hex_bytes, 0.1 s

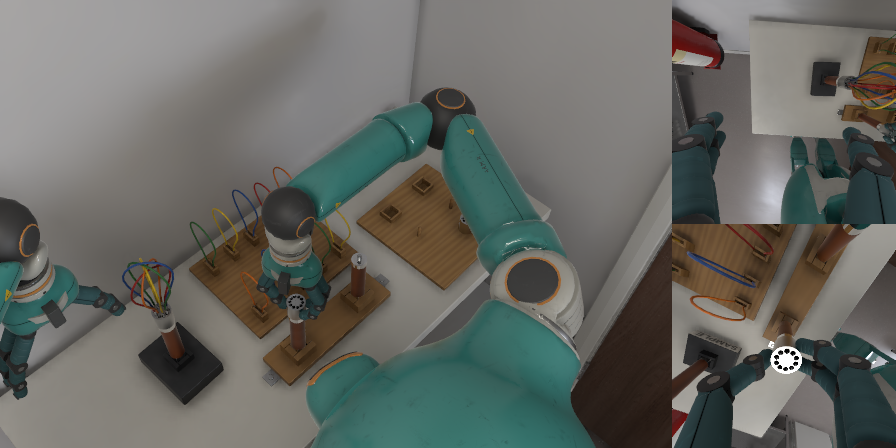R -66 984 586, -1 100 0, 97 1 -25, 21, tips 0 -18 145, 12 20 147, -12 19 146. L -338 803 421, -2 100 0, 70 1 72, 126, tips 0 75 145, 12 -74 147, -12 -74 147. Base. Camera 1155, 0 80 60, 100 0 0

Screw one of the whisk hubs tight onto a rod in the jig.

800800806805809A90F41800800800800800800800800800800800800800800800000800800800800800800800800800800800800
